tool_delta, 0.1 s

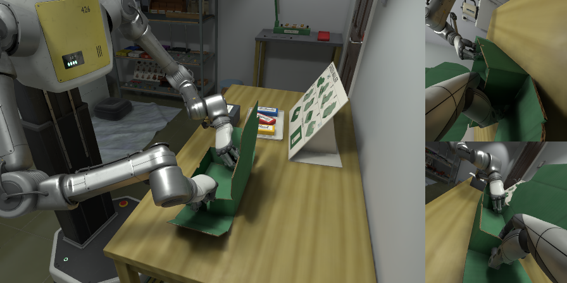R -35 609 619, 5 98 20, 63 -18 76, 0, tips 18 42 122, 20 57 122, 7 48 68, -11 46 57. L 86 622 822, 59 79 -17, 28 0 96, 1, tips 16 -37 134, 24 -54 133, 7 -55 133, -12 -47 60. Base. Camera 1403, 0 54 84, 100 0 0

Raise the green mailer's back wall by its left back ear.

R501498517502505501500t503526487i505478485m500500501r500500503 L494501478500501500518t499507500i503484502m500489502r501503506 B500500500
